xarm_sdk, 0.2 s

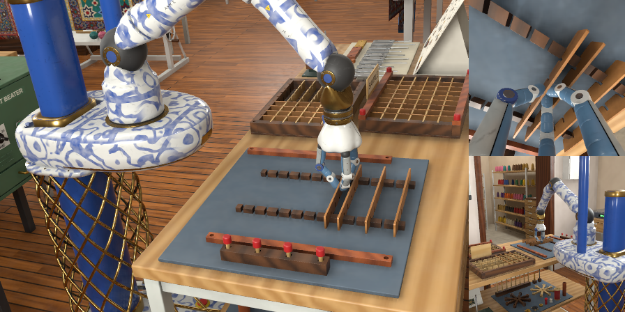R 589 -56 38, 1 0 -100, 100 1 1, 0, tips 0 -11 146, 6 3 145, -5 3 146. Base. Camera 871 -1140 671, -39 81 -44, 92 38 -12
arm.set_servo_cartesian([589.3, -56.0, 38.5, 179.3, 0.2, 90.5])
arm.set_gripper_position(0)
arm.move_thumb(0.0, -11.3, 145.6)
arm.move_index(5.8, 3.3, 145.2)
arm.move_middle(-4.9, 3.4, 145.7)
base.move(0.0, 0.0, 0.0)

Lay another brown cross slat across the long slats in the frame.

arm.set_servo_cartesian([589.4, -56.0, 43.9, 179.3, 0.2, 90.5])
arm.set_gripper_position(34)
arm.move_thumb(0.0, 3.7, 137.3)
arm.move_index(-12.4, -7.5, 132.1)
arm.move_middle(12.8, -7.1, 132.1)
